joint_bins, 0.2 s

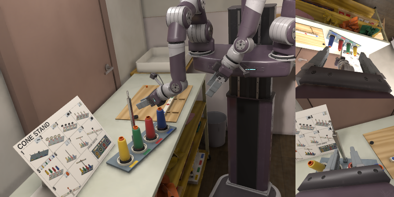R joints -3 27 62 85 90 -61 174, 372 -370 220, 9 -87 -48, -99 -11 0, 35. L joints -35 -17 65 113 118 24 -151, 282 -63 295, 19 -57 -80, 95 31 1, 94. Torso joints 883. Base. Camera 1331 353 795, -74 -53 -42, -52 84 -13

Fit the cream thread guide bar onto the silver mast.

142 88 149 144 104 156 123 95 128 128 131 126 130 128 126 255 130 128 128 128
